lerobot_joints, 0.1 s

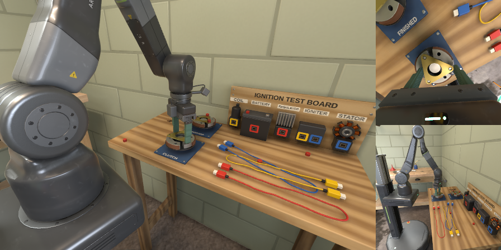R joints -11 34 115 0 32 28, 411 2 65, 0 0 -100, -29 -96 0, 77. Torso joints 475. Camera 39 -382 354, 66 62 -43, 69 -72 1
{"j1.pos": -11.0, "j2.pos": 33.6, "j3.pos": 114.6, "j4.pos": -0.1, "j5.pos": 31.8, "j6.pos": 27.7, "grip.pos": 70, "t1.pos": 475.1}

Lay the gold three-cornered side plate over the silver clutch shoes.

{"j1.pos": -11.0, "j2.pos": 34.6, "j3.pos": 114.8, "j4.pos": -0.1, "j5.pos": 30.7, "j6.pos": 27.7, "grip.pos": 61, "t1.pos": 475.1}
